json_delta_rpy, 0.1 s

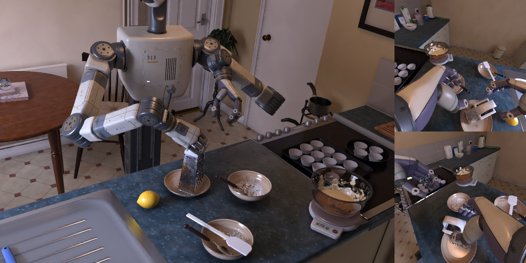R 514 -6 219, -50 44 -75, 72 70 -7, 57, tips 15 11 124, 21 83 125, 4 83 125, -13 87 122, -27 85 109. L 479 112 277, 36 -53 -77, -76 -64 9, 42, tips 15 -19 124, 21 -75 125, 4 -76 125, -13 -76 122, -28 -78 110. Base. Camera 1665 -528 950, -79 37 -48, 38 92 8

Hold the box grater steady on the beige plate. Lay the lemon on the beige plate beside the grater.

{"right": {"position": {"x": 10.7, "y": -10.0, "z": -0.8}, "rotation": {"roll": -0.1, "pitch": -0.9, "yaw": -4.4}, "grip": 0.88, "thumb": {"thumb_x": -0.1, "thumb_y": -2.0, "thumb_z": -0.1}, "index": {"index_x": 0.0, "index_y": 2.6, "index_z": -0.1}, "middle": {"middle_x": 0.0, "middle_y": 1.6, "middle_z": -0.1}, "ring": {"ring_x": 0.0, "ring_y": 2.4, "ring_z": -0.1}, "little": {"little_x": -0.4, "little_y": 2.4, "little_z": -1.4}}, "left": {"position": {"x": -0.1, "y": -3.1, "z": -0.1}, "grip": 0.40, "thumb": {"thumb_x": -0.1, "thumb_y": -3.2, "thumb_z": 0.0}, "index": {"index_x": 0.0, "index_y": 2.0, "index_z": 0.0}, "middle": {"middle_x": 0.0, "middle_y": 1.1, "middle_z": 0.0}, "ring": {"ring_x": 0.0, "ring_y": 2.0, "ring_z": 0.0}, "little": {"little_x": -0.1, "little_y": 3.2, "little_z": 0.0}}}
